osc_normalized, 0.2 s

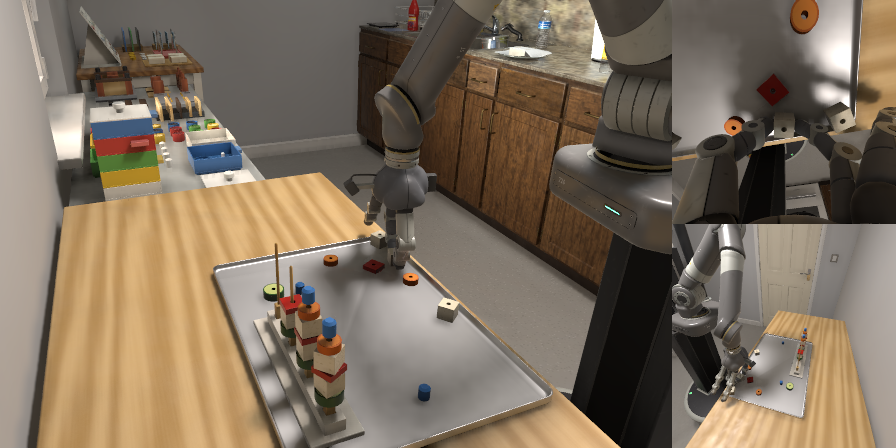R 424 -131 30, -1 0 -100, -11 -99 0, 26, tips 0 -26 176, 30 121 160, 0 24 178, -30 125 157. Base. Camera 754 710 519, -22 -87 -44, -97 24 1

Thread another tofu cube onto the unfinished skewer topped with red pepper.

[0.000, -0.001, -0.003, 0.000, 0.001, -0.007, 0.89, 0.000, -0.004, -0.006, 0.000, 0.000, 0.000, 0.000, -0.002, -0.006, 0.000, 0.000, 0.000, 0.000, 0.000, 0.000]
